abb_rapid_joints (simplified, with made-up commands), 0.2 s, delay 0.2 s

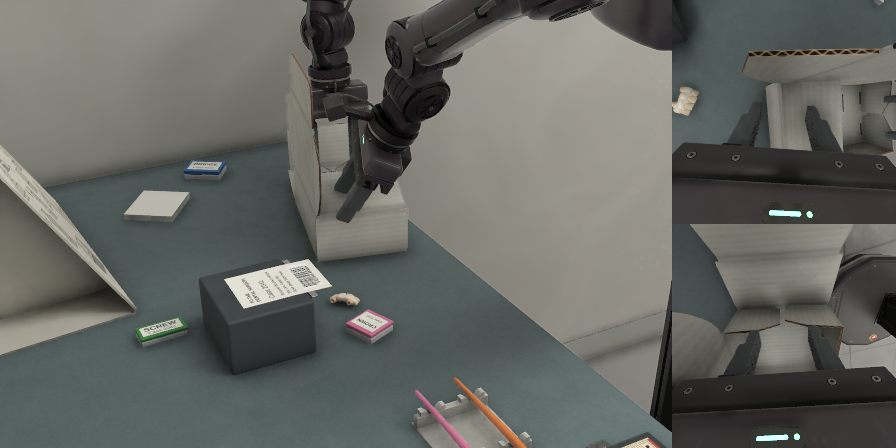R joints 83 45 -105 90 -67 -2 39, 488 -219 78, -1 8 -100, -100 -9 0, 54. L joints 89 26 -118 103 -35 -26 -24, 502 -5 101, 42 -32 -85, -10 -95 31, 49. Torso joints 794. Base. Camera 650 1084 614, -11 -89 -45, -99 14 -3
T_ROB_R: MoveAbsJ [82.7,45.3,-105.1,90.2,-66.8,-1.6,39.3], v10, fine, tool0;
T_ROB_R: g_MoveTo 53.6;
T_ROB_L: MoveAbsJ [88.6,25.9,-117.9,103.0,-35.0,-25.6,-24.0], v10, fine, tool0;
T_ROB_L: g_MoveTo 49.4;
Set_torso [794.4];
Set_base [0.0,0.0,0.0];

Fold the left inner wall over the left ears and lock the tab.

T_ROB_R: MoveAbsJ [81.8,45.0,-105.5,89.4,-65.6,-1.8,38.7], v20, fine, tool0;
T_ROB_R: g_MoveTo 52.3;
T_ROB_L: MoveAbsJ [84.8,12.2,-115.6,92.0,-48.9,-28.5,-14.1], v300, fine, tool0;
T_ROB_L: g_MoveTo 49.8;
